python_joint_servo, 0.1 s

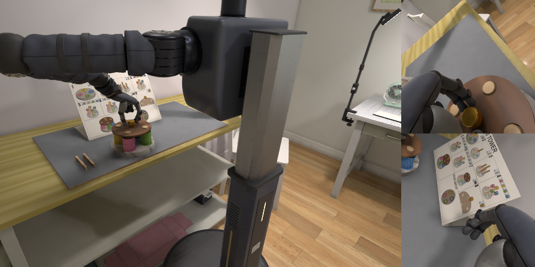R joints 63 60 -57 112 89 -67 -12, 494 -197 249, 0 0 -100, 52 86 0, 54, tips 15 12 125, 24 81 125, 7 82 126, -10 40 66, -22 40 59. L joints 91 68 -115 122 103 -39 -44, 383 190 131, 0 1 -100, -10 100 1, 33, tips 15 -23 125, 24 -71 125, 7 -71 125, -10 -40 66, -22 -40 59. Torso joints 765. Base. Camera -491 569 550, 67 -59 -45, -64 -77 4
right.servo_j([1.107, 1.053, -0.999, 1.963, 1.551, -1.170, -0.212])
right.gripper.move(0.054)
right.move_thumb(0.015, 0.012, 0.125)
right.move_index(0.024, 0.081, 0.125)
right.move_middle(0.007, 0.082, 0.126)
right.move_ring(-0.010, 0.040, 0.066)
right.move_little(-0.022, 0.040, 0.059)
left.servo_j([1.597, 1.184, -2.015, 2.128, 1.806, -0.683, -0.770])
left.gripper.move(0.033)
left.move_thumb(0.015, -0.023, 0.125)
left.move_index(0.024, -0.071, 0.125)
left.move_middle(0.007, -0.071, 0.125)
left.move_ring(-0.010, -0.040, 0.066)
left.move_little(-0.022, -0.040, 0.059)
torso.move(0.765)
base.move(0.000, 0.000, 0.000)

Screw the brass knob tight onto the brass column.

right.servo_j([1.107, 1.053, -0.999, 1.964, 1.550, -1.169, -0.212])
right.move_index(0.024, 0.080, 0.125)
right.move_middle(0.007, 0.081, 0.126)
right.move_little(-0.021, 0.040, 0.059)
left.servo_j([1.608, 1.241, -2.058, 2.236, 1.441, -0.574, -0.232])
left.move_index(0.024, -0.070, 0.125)
left.move_middle(0.007, -0.070, 0.125)
left.move_ring(-0.010, -0.041, 0.066)
